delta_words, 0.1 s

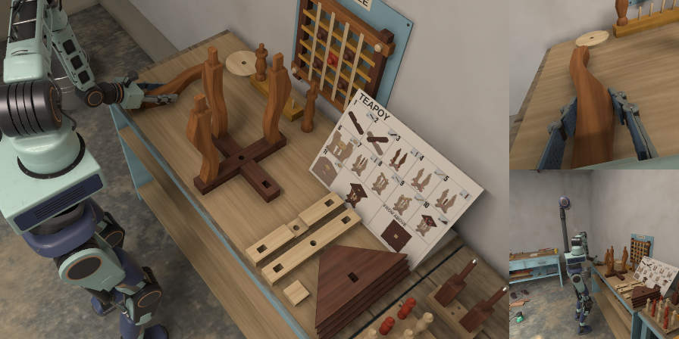R -284 1212 1206, 69 50 53, 61 -1 -79, 55. Base. Camera 1247, 1 81 59, 100 -1 0

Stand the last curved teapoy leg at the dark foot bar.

R up 4 tipaway 0 close 9 B500500500
